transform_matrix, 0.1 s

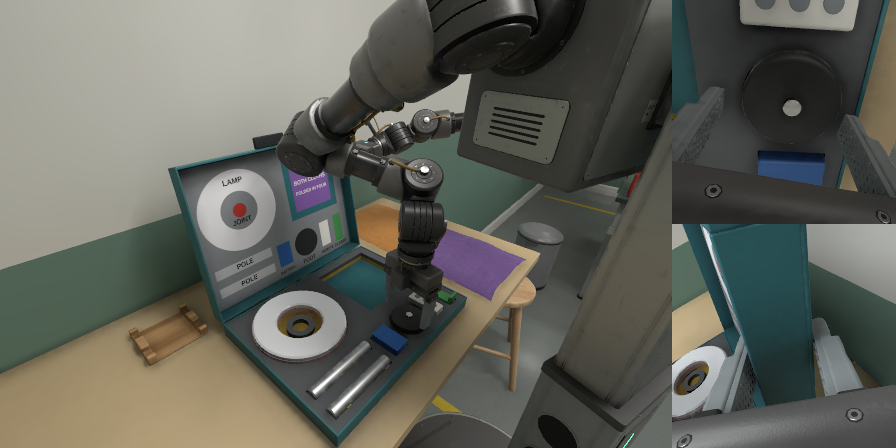R 554 156 261, 6 96 -26, 99 -9 -13, 40. L 178 183 60, 0 0 -100, -99 -14 0, 87. Base. Camera -225 582 546, 77 -43 -47, -48 -88 2
right matrix: 0.146 0.988 0.058 0.554 0.253 -0.094 0.963 0.156 0.956 -0.126 -0.264 0.261; gripper: 0.040
left matrix: 0.143 -0.990 0.004 0.178 -0.990 -0.143 -0.003 0.183 0.004 -0.003 -1.000 0.060; gripper: 0.087
base: 0.000 0.000 0.000

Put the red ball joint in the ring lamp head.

right matrix: 0.145 0.988 0.059 0.554 0.253 -0.094 0.963 0.156 0.956 -0.125 -0.264 0.262; gripper: 0.039
left matrix: 0.178 -0.984 0.003 0.211 -0.984 -0.178 -0.003 0.213 0.003 -0.003 -1.000 0.071
base: 0.000 0.000 0.001
